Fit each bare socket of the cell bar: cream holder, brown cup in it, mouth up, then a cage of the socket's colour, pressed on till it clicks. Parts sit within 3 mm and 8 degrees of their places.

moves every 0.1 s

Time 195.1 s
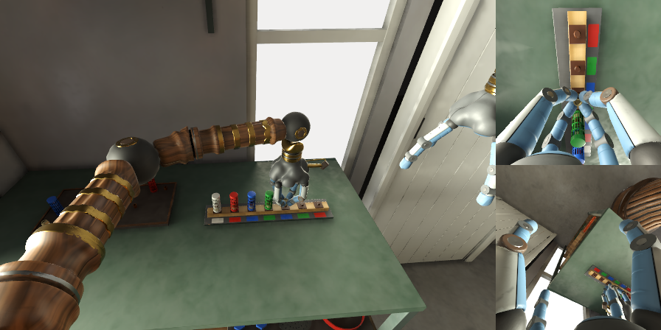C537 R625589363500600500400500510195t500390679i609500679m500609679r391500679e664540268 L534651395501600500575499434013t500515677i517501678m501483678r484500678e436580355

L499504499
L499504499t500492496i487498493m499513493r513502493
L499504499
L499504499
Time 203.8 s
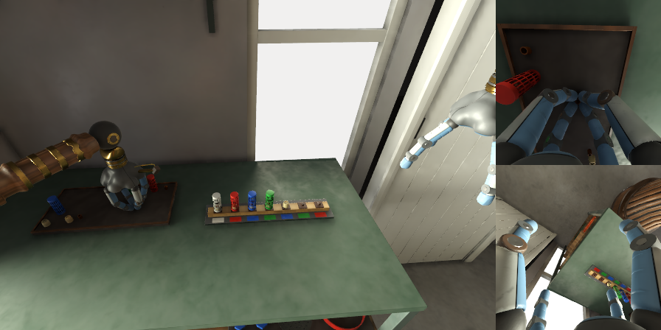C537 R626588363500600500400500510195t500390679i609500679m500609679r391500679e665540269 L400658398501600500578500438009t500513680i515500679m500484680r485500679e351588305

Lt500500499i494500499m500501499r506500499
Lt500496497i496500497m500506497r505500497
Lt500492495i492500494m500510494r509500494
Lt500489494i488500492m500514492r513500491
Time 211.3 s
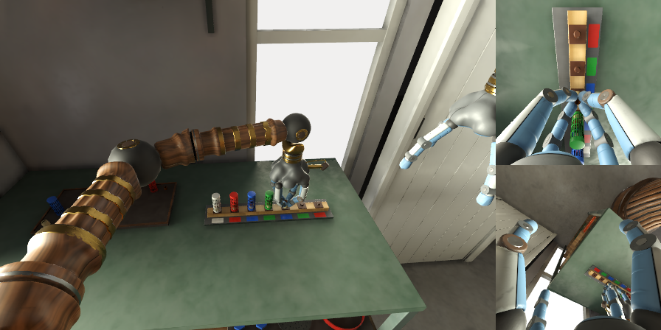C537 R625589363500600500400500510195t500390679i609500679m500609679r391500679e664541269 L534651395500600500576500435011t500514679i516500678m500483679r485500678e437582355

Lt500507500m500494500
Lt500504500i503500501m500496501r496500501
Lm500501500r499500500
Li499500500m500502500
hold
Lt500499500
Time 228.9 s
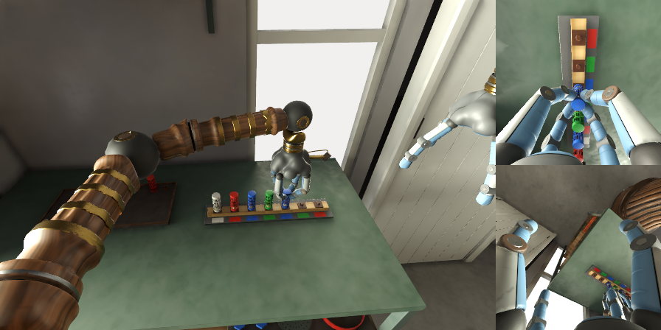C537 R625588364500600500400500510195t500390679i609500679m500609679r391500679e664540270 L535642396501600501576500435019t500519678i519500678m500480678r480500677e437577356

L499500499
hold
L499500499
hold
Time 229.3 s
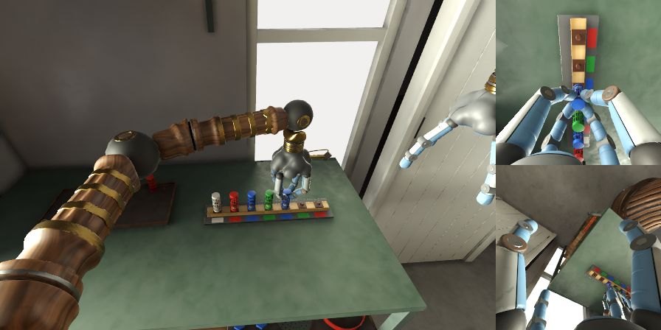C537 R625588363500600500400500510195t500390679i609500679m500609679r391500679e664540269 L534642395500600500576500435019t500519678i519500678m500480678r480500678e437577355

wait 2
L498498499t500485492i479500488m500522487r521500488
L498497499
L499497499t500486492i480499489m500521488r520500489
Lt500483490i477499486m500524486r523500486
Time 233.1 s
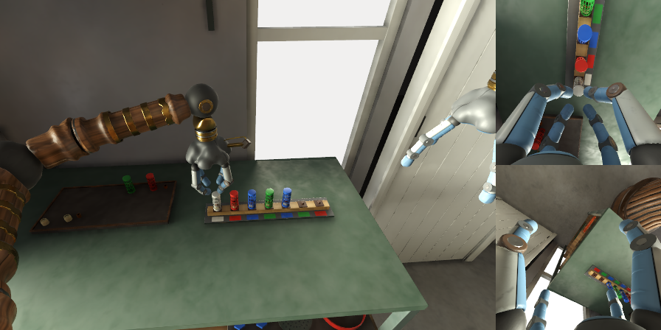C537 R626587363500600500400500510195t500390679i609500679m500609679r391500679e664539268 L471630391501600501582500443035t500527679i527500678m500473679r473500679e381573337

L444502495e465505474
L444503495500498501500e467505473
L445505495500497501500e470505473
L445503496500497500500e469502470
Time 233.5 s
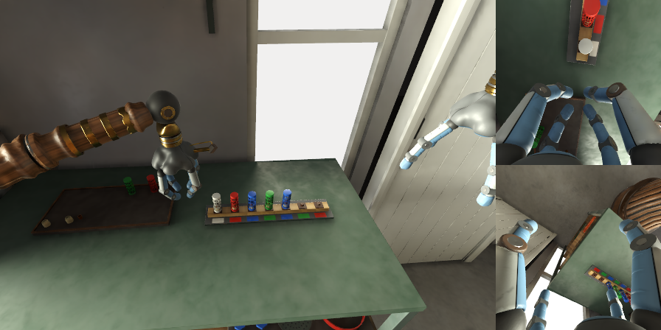C537 R626589363500600500400500510195t500390679i609500679m500609679r391500679e665541268 L447634389501600501584500446035t500527679i527500678m500473679r473500679e365577324

L444503495500497500500
L444502495500497501500
L445502495500497501500e478501472
L445503495e479501471
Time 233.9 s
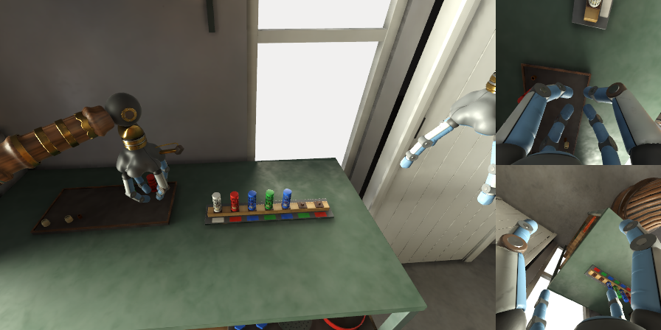C537 R626588363500600500400500510195t500390679i609500679m500609679r391500679e664540269 L425634387501600501586500449035t500527679i527500678m500473679r473500679e352578309

L445503496500497500500e482502473
L445503496500497500500e484502474
L445503495500497501500e485501474
L445503495500497501500e487502475
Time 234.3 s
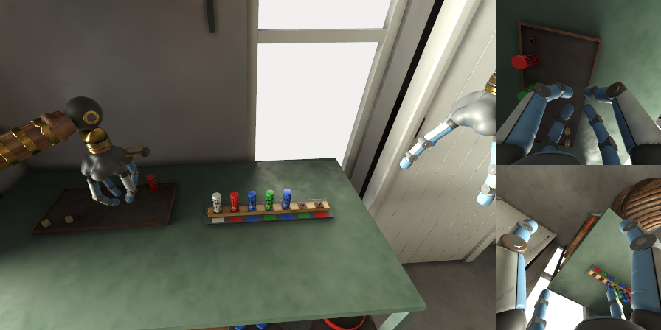C537 R626588363500600500400500510195t500390679i609500679m500609679r391500679e665540269 L398636385501600501588499453035t500527679i527500678m500473679r473500679e344579296

L446503495500498501500e489501478
L446503495500498501500e491499481
L446503495500497501500e492502481
L446502495500497500500e493499483
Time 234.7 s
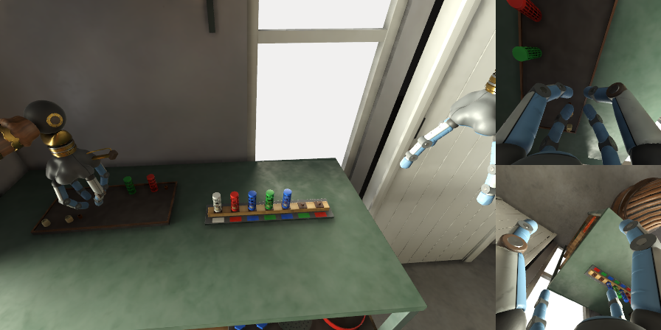C537 R626588363500600500400500510195t500390679i609500679m500609679r391500679e665540269 L374638384501600500590499456035t500527679i527500678m500473679r473500679e339579285

L451503495500498500500
L457502496
L465500497
L474500497500499501500
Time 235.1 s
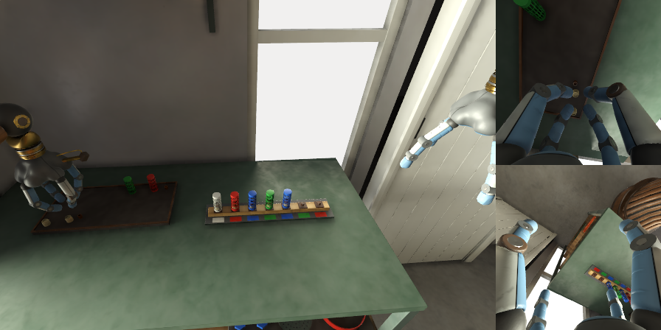C537 R626588364500600500400500510195t500390679i609500679m500609679r391500679e665540269 L355639382502600500591499458035t500527679i527500678m500473679r473500679e337580279

L483500497e499496497
L490500498e500496501
L496499499
hold
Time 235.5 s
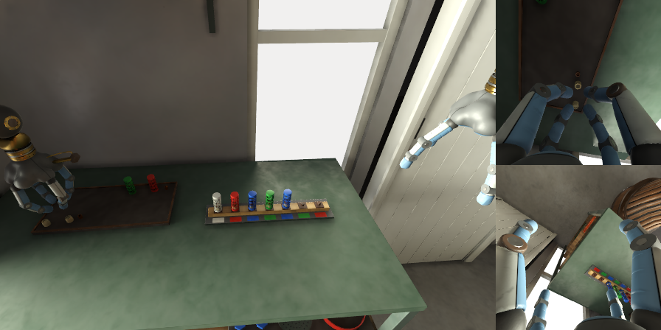C537 R626588364500600500400500510195t500390679i609500679m500609679r391500679e665540269 L349639382501600500591499458035t500527679i527500678m500473679r473500679e337579278

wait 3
L500499499
hold
L501499499
L502499499
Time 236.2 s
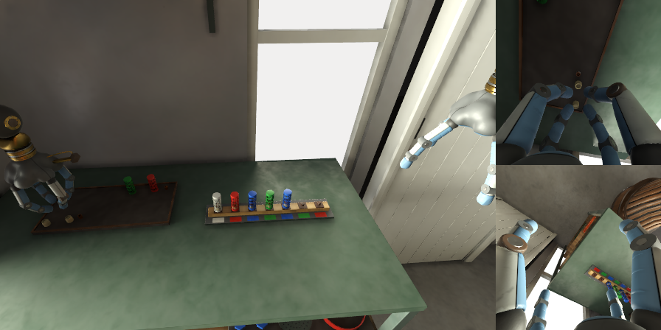C537 R626588364500600500400500510195t500390679i609500679m500609679r391500679e665540269 L349639382501600500591499458035t500527679i527500678m500473679r473500679e337579278

hold
hold
hold
L501502499t500498499i499500499m500502499r502500499
L501506499t500495498i494500498m500507497r506500497
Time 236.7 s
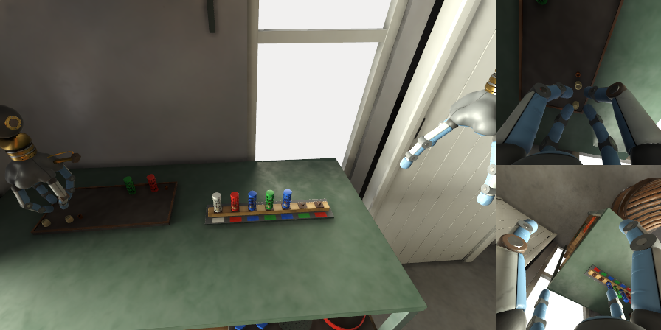C537 R626588364500600500400500510195t500390679i609500679m500609679r391500679e665540269 L349640382501600500591499458035t500527679i527500678m500473679r473500679e337579278

L501513499t500498499i499500500m500502499r501500499
L501519499t500496498i495500498m500505497r505500498
L501524499t500502501i502500502m500497502r497500502
L501526499e502513501
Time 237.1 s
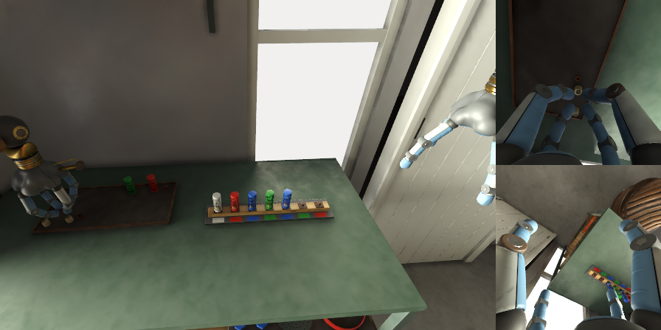C537 R626588364500600500400500510195t500390679i609500679m500609679r391500679e665540269 L349648382501600500591499458026t500523677i523500677m500478677r477500677e337584278

L501524498e502511501
L500518499e502509501
L500511499
L501506499
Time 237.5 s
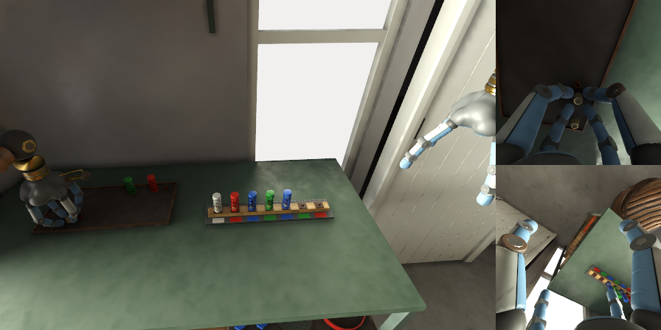C537 R626588364500600500400500510195t500390679i609500679m500609679r391500679e665540269 L349657382501600500591499458032t500526679i526500679m500475679r474500679e338588278

L501502499
hold
hold
Lt500498500i497500500m500503500r502500500
Lt500496500i495500500m500505500r504500500
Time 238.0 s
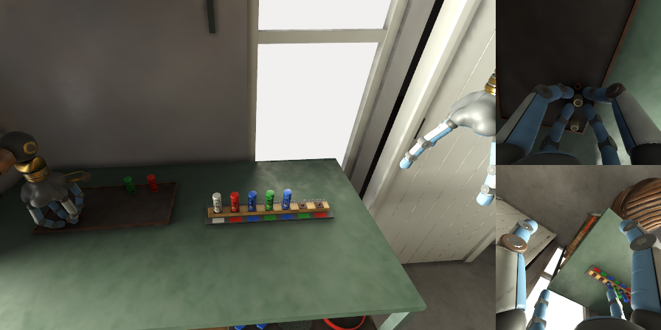C537 R626588364500600500400500510195t500390679i609500679m500609679r391500679e665540269 L350658382501600500591499458030t500525679i525500679m500476679r474500679e338589278

Lt500495500i494500500m500505500r505500500
Lt500496500i494500500m500506500r505500500
Lt500496500i494500500m500506500r505500500
Lt500496500i494500499m500506499r505500500
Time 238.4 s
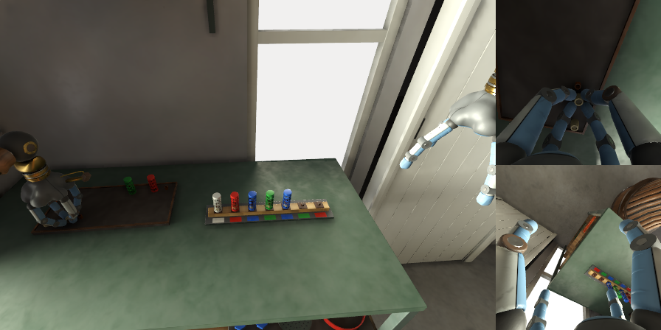C537 R626588364500600500400500510195t500390679i609500679m500609679r391500679e665540269 L350658382501600500591499458018t500519679i518500680m500482679r480500679e338589278

Lt500496500i494500499m500506499r505500500
Lt500501500i499500499m500501499r503500500
Lt500497498i494500497m500507497r506500497
Lt500493495i488500493m500512493r511500493
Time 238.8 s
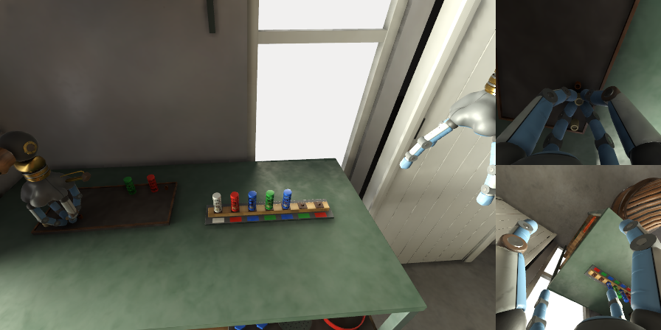C537 R626589364500600500400500510195t500390679i609500679m500609679r391500679e665540269 L350658382501600500591499458015t500519679i517500679m500484679r482501679e338589278

Lt500489494i484500491m500516491r515499491
hold
Lm499514492r513500492
hold
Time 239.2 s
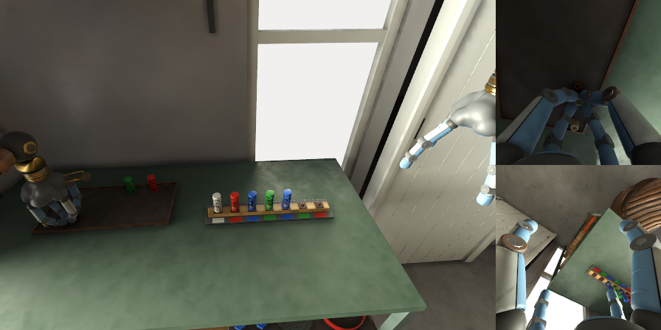C537 R626588364500600500400500510195t500390679i609500679m500609679r391500679e665540269 L350658382501600500591499458013t500517678i515500679m501485678r483500678e338589278

Lt500492496
hold
L501495499
L502490499
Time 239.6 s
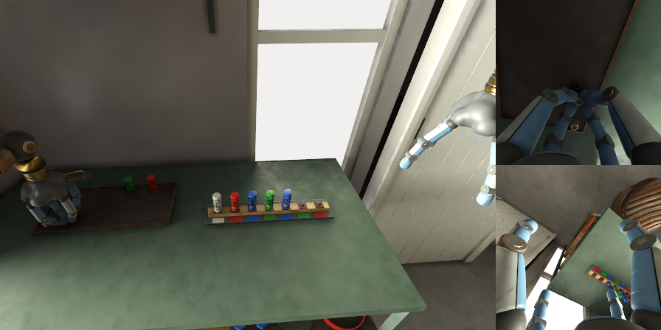C537 R626588364500600500400500510195t500390679i609500679m500609679r391500679e665540269 L350657382501600500591499458013t500517678i515500678m500485678r483501678e338589278

L509485499
L519483500
L532484501500501500500e503493512
L542486502e504494514
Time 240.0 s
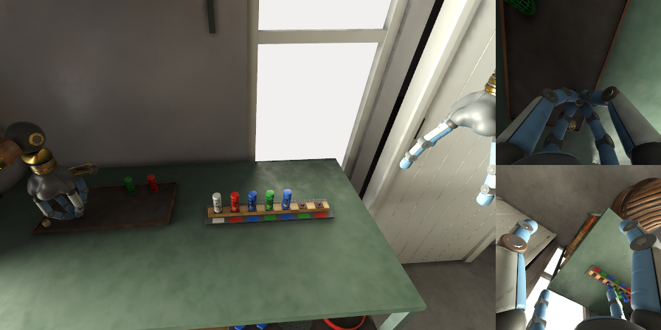C537 R626589364500600500400500510195t500390679i609500679m500609679r391500679e665541269 L360650383501600500591500458013t500517678i515500678m500485678r483501678e338586279

L549487503500502500500e506496518
L553488503500502500500e508497522
L553489503500502500500e509497523
L553490503500502500500e511497526
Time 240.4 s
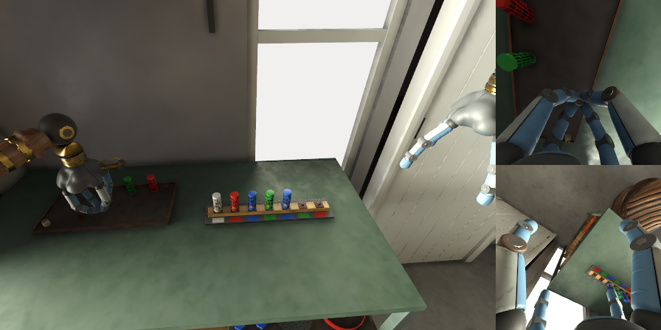C537 R626588364500600500400500510195t500390679i609500679m500609679r391500679e665540269 L383645384500600500589500455013t500517678i515500678m500485678r483501678e340584287

L553490503500502499500e513498528
L554490503500502499500e515498530
L554490502500503499500e516497530
L554490502500503500500e517497530
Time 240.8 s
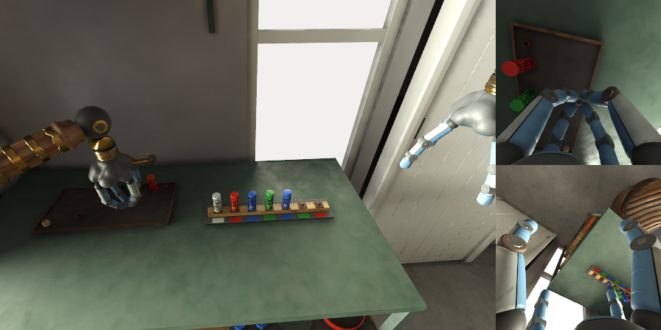C537 R626588363500600500400500510195t500390679i609500679m500609679r391500679e665540269 L406642386500600500588500452013t500517678i515500678m500485678r483501678e346582299

L553490503500502500500e520498532
L553490503500502499500e523497534
L553490503500502499500e524496533
L553490503500502500500e527496534
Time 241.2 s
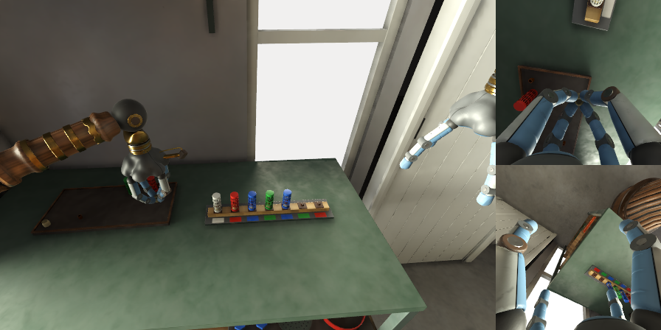C537 R626589363500600500400500510195t500390679i609500679m500609679r391500679e664540269 L427638387500600500586500450013t500517678i515500678m500485678r483501678e355581312

L553490502500502500500e529495534
L553491502500503499500e532495534
L553490503500503499500e534495533
L553490503e536494532
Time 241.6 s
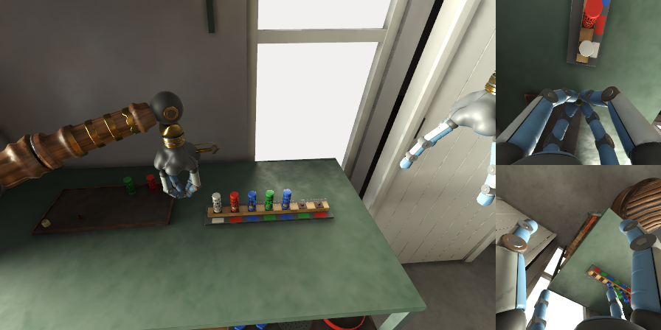C537 R626589363500600500400500510195t500390679i609500679m500609679r391500679e664540269 L453633389500600500584500446013t500517678i515500678m500485678r483501678e368578327

L553490502500502499500e537495530
L552490502500503499500e538496528
L552490503e539494526
L553491503501502500500e543492526
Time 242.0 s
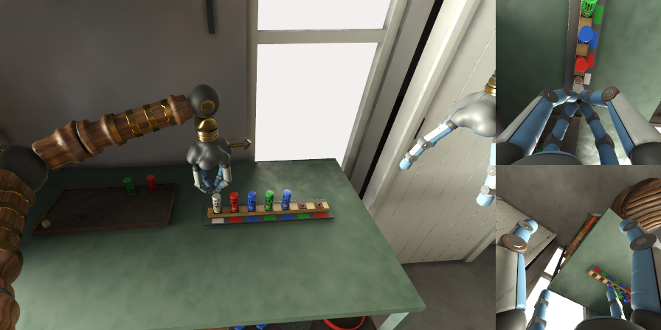C537 R626589363500600500400500510195t500390679i609500679m500609679r391500679e664541268 L477630391500600500583500444013t500517678i515500678m500485678r483501678e384575339

L553490503501503500500e544493524
L552490502t500491495m500513492r513501493e545495521
L552489503500502499500e546493519
L552491502500503499500e548495517
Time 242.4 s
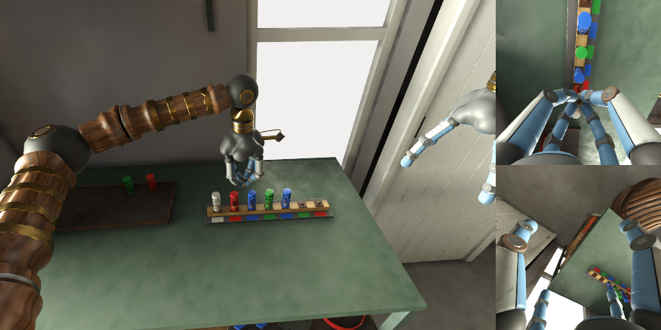C537 R625588363500600500400500510195t500390679i609500679m500609679r391500679e664541268 L500625393500600499580500441013t500517678i515500678m500485678r483501678e404570349

L552491502e550494515
L551492502501502500500e550495512
L552492503501502500500e551493509
L552495503501502499500e552496507
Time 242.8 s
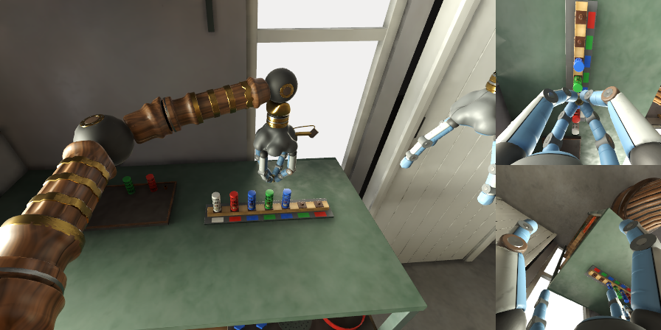C537 R625588363500600500400500510195t500390679i609500679m500609679r391500679e664540268 L524621394499600499579500438013t500517678i515500678m500485678r483501678e426566354

L551501503501503499500
L548511502
L541526501501502499500
L532535501501502499500e533516499
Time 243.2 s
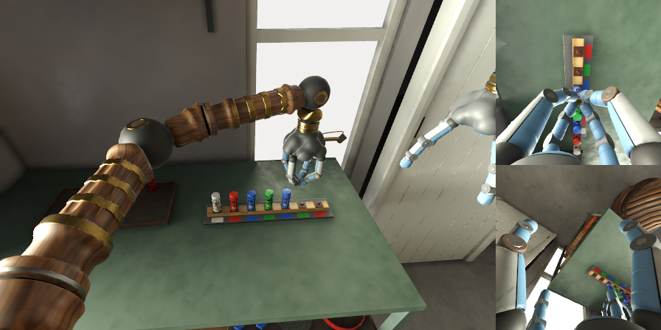C537 R625588363500600500400500510195t500390679i609500679m500609679r391500679e663540269 L544629396499600499577500436013t500517678i515500678m500485678r483501678e446569355

L520540501e521519498
L511539500501501499500e515520499
L504534499
L500527499
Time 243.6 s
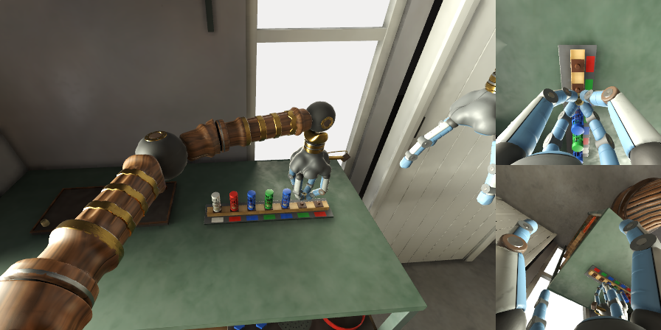C537 R625588363500600500400500510195t500390679i609500679m500609679r391500679e663540268 L549645396500600500576500435013t500517678i515500678m500485678r483501678e453577355

L499516500
L499510499501500500500
L499504499
hold
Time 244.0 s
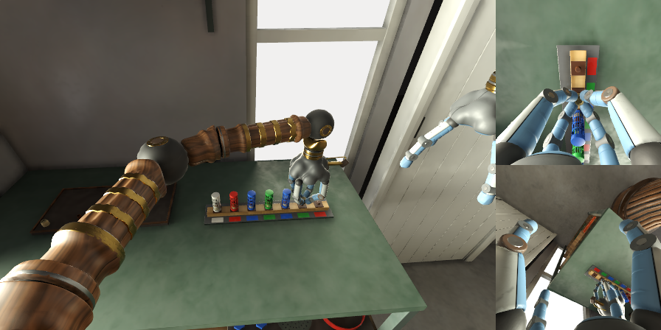C537 R625588363500600500400500510195t500390679i609500679m500609679r391500679e664540268 L549649396500600500576501435013t500517678i515500678m500485678r483501678e453580355

Lt500490495i486501492m500512494
hold
hold
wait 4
L498499499
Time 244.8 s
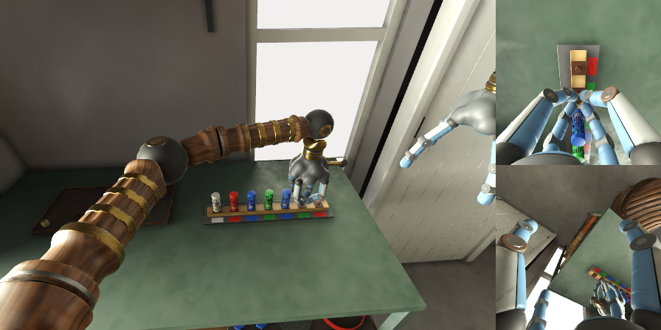C537 R625588363500600500400500510195t500390679i609500679m500609679r391500679e663540268 L549649396500600500576501435013t500517678i515500678m501485679r483501678e453580355

hold
hold
hold
L499500499
L498502499
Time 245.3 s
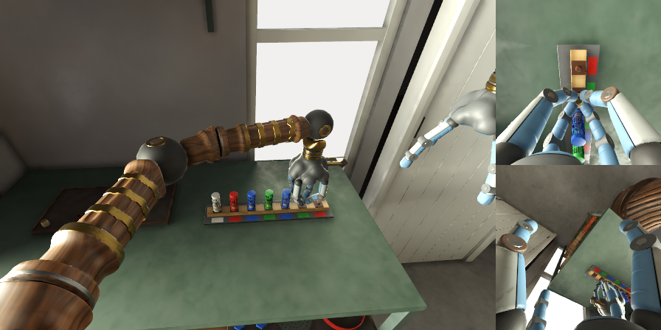C537 R625588363500600500400500510195t500390679i609500679m500609679r391500679e663540268 L549649396500600500576501435013t500517678i515500678m501485679r483501678e453580355

L497503500
L498504500
L499505499
L499504498
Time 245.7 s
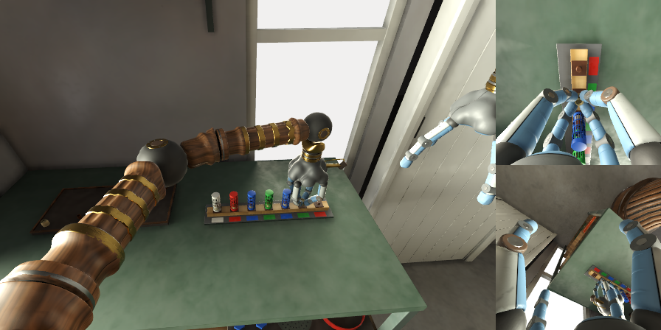C537 R625588363500600500400500510195t500390679i609500679m500609679r391500679e663540268 L549651397500600500576501435013t500517678i515500678m501485679r483501678e452581355

L499503498
L498503499
L498502499
Lm499513492
hold
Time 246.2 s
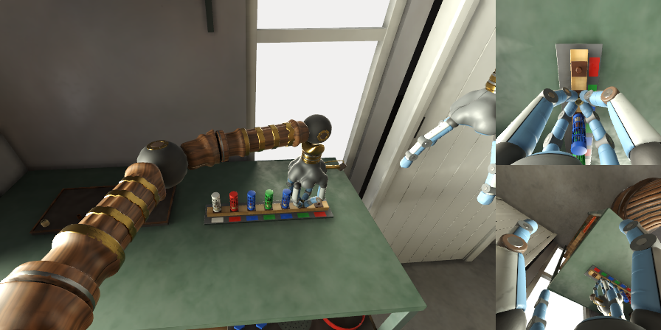C537 R625588363500600500400500510195t500390679i609500679m500609679r391500679e663540268 L549653397500600501576501435012t500517678i515500678m500485678r483501678e452582354

hold
Lt500495497i493500496m500507497r506500497
Lt500499500i499500500m500500501r501500500
Lt500501500i501500500m500499500r499500500
Lt500502500i501500500m500499500r498500500
Lt500502499i502500499m500498499r498500499
Lt500503499i502500499m500497499r497500499
Lt500505500i507500500m500492500r495500500
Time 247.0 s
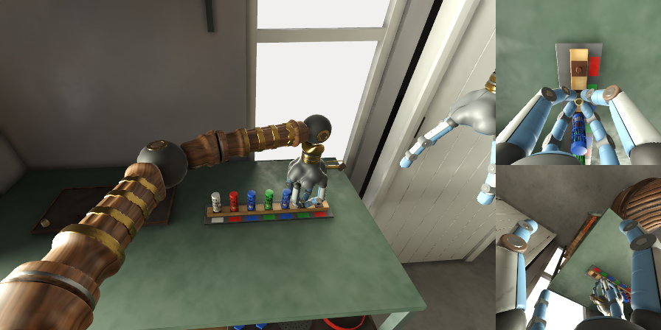C537 R625588363500600500400500510195t500390679i609500679m500609679r391500679e663540268 L549653397500600500576501435018t500520678i518500678m501482678r480501678e452582354

Li507500500m499494500r496500501
Lt500502501i505500500m499496501
hold
Li500500501
Lr500499500
hold
Li499500500
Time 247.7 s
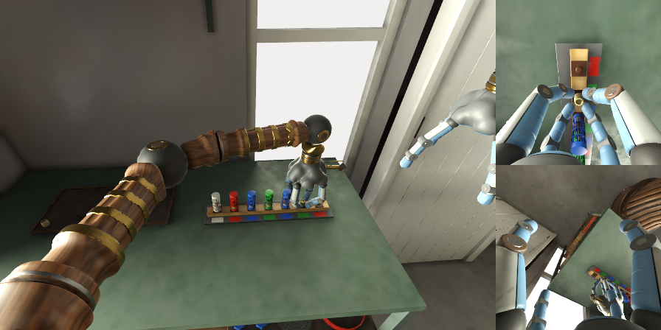C537 R625588363500600500400500510195t500390679i609500679m500609679r391500679e663540268 L549653397500600500576501435028t500524679i524500679m500476679r477500678e452582354

hold
L499497499
L499492499
L499484499e504490500
L498475499e504486501
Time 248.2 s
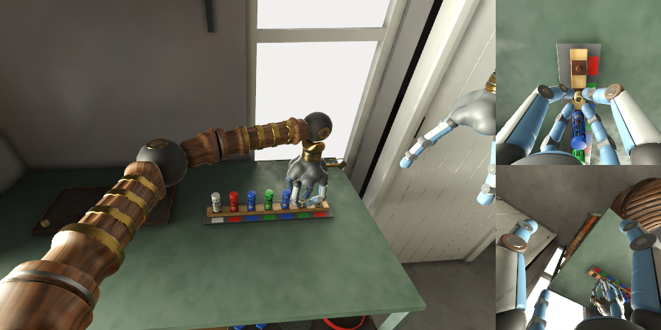C537 R625589363500600500400500510195t500390679i609500679m500609679r391500679e664540268 L549650396500600500576501435028t500524679i524500679m500476679r477500678e452581354

L495466498e499483501
L490458498e497480502
L482452499e489477502
L472456498e479481501
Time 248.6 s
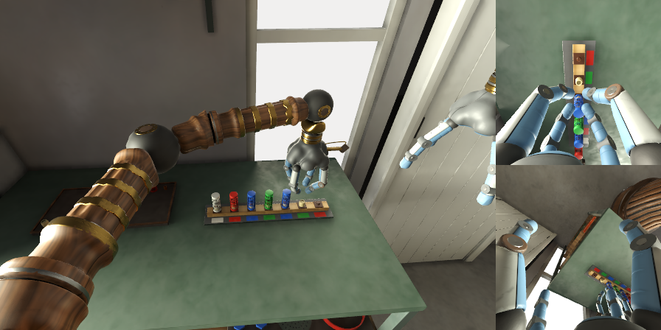C537 R625588363500600500400500510195t500390679i609500679m500609679r391500679e663540268 L546635396500600501576501435028t500524679i524500679m500476679r477500678e448571355

L462464497e471484501
L453475497e461490499
L448486497e456496497
L445496496e454503495
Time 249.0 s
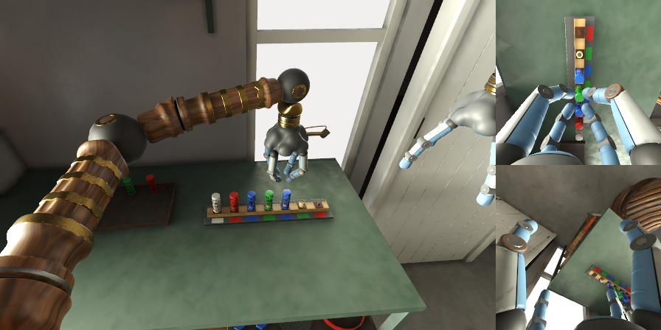C537 R625589363500600500400500510195t500390679i609500679m500609679r391500679e664541268 L529622395500600501576501435028t500524679i524500679m500476679r477500678e430566355

R499499499 L444503496e454507493
L444505496e455507491
L445506496
L445505496
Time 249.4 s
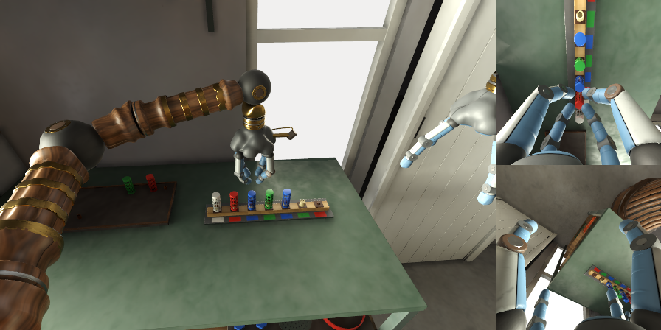C537 R625588363500600500400500510195t500390679i609500679m500609679r391500679e664540268 L502622394500600501576501435028t500524679i524500679m500476679r477500678e408568350

L445506496e457507484
L445506496e458503483
L445505496e459504480
L445505496
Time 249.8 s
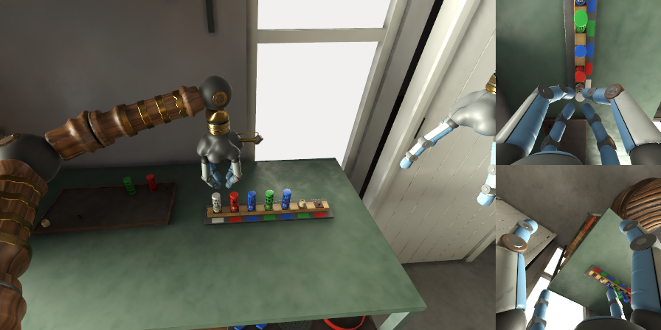C537 R625588363500600500400500510195t500390679i609500679m500609679r391500679e664540268 L479625392500600501576501435028t500524679i524500679m500476679r477500678e388571341

L445506496
L446505496e465506476
L446506496e467504475
L445505496e469505474
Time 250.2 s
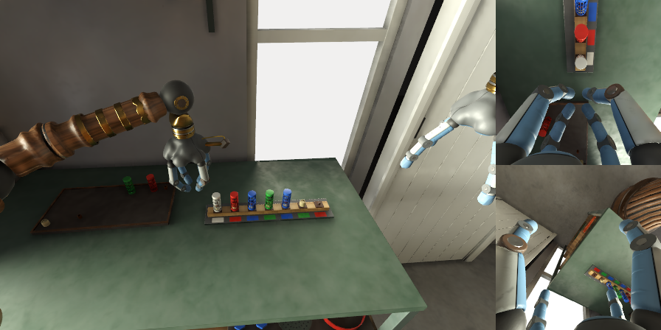C537 R626588363500600500400500510195t500390679i609500679m500609679r391500679e664540268 L455628391500600501576500435028t500524679i524500679m500476679r477500678e371574330

L445506496e469505472
L445506496e472505472
L446505496e474505472
L446504496e476504472
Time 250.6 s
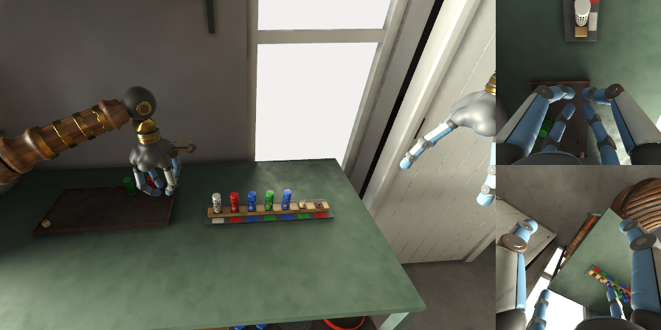C537 R626589363500600500400500510195t500390679i609500679m500609679r391500679e664541268 L434631390500600501576500435028t500524679i524500679m500476679r477500678e358577316

L446506495e478506472
L446504496e481503473
L446506496e482503473
L446506496e485503476
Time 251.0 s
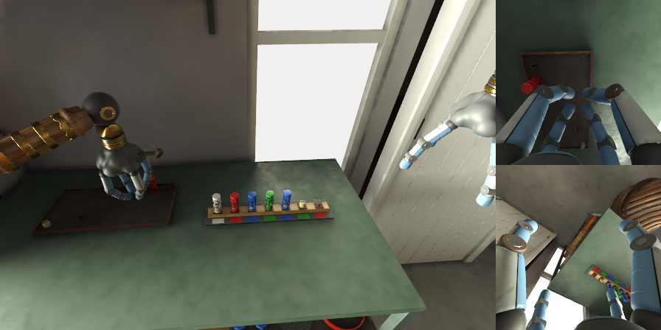C537 R626589363500600500400500510195t500390679i609500679m500609679r391500679e665541269 L407634388500600500576500435028t500524679i524500679m500476679r477500678e348579303

L446506496e486503476
L446504496e488500478
L447505495e489502478
L447505496e491502481
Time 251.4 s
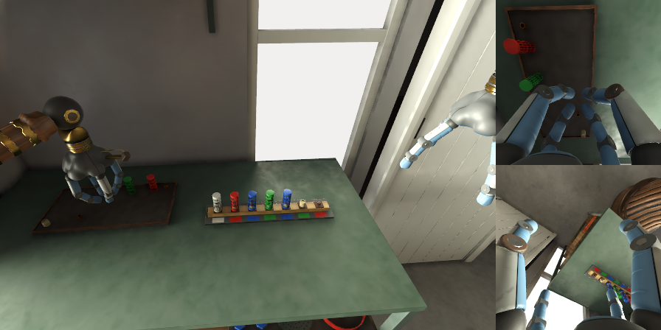C537 R626588363500600500400500510195t500390679i609500679m500609679r391500679e665540269 L384636386500600500576500435028t500524679i524500679m500476679r477500678e342580291

L450505496e493502484
L455504496e495502488
L462503497e496500490
L470503497e497499493
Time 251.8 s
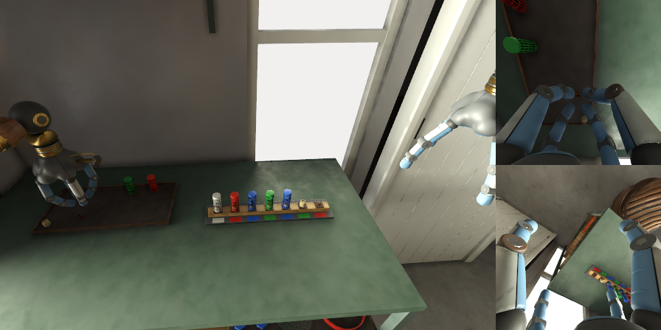C537 R626588363500600500400500510195t500390679i609500679m500609679r391500679e665540269 L364639385500600500576500435028t500524679i524500679m500476679r477500678e339580284

L479501498
L487500499
L493499499
hold
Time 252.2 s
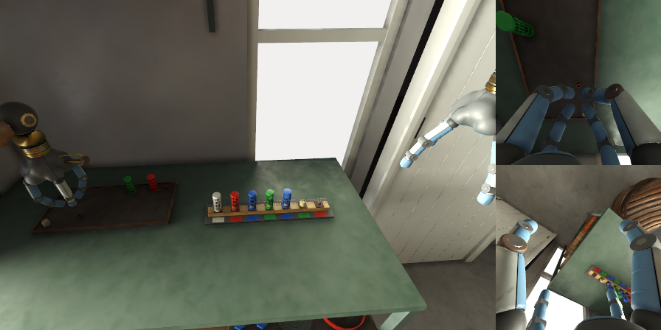C537 R626588364500600500400500510195t500390679i609500679m500609679r391500679e665540269 L357639385500600500576500435028t500524679i524500679m500476679r477500678e338580282

L500499498
hold
hold
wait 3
L502499499
